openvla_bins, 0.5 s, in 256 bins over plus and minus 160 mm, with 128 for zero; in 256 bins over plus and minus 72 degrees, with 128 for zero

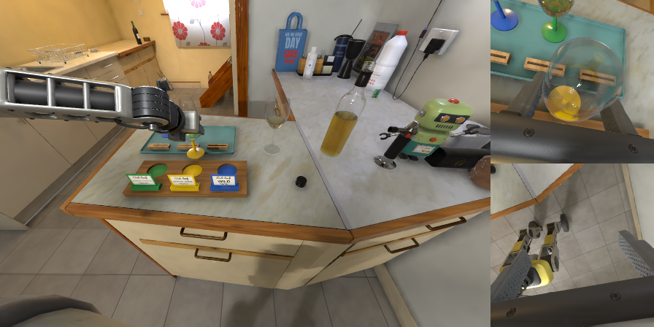R 394 -75 85, 0 72 69, 98 14 -14, 110. L -174 -102 516, 1 2 100, 100 1 -1, 64. Base. Head 12 44. Camera 407, 0 -72 -69

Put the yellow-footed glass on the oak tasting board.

128 128 128 128 128 128 255 128 165 97 128 128 128 136 128 128 128 128 128
